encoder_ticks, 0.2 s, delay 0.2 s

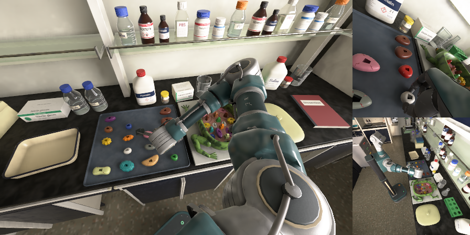R joints 88 55 -124 131 40 -94 144, 391 -237 21, -1 0 -100, 54 -84 0, 12, tips 15 28 124, 16 65 126, 7 43 70, -10 40 61, -21 39 55. Torso joints 683. Base. Head -38 49. Camera 114 -52 601, 51 -40 -76, -61 -79 0
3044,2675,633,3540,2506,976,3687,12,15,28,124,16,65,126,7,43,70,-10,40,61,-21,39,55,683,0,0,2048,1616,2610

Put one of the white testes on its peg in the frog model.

3052,2679,638,3548,2515,970,3682,0,16,33,123,16,59,124,7,43,66,-10,41,59,-21,40,53,683,0,0,2048,1618,2610
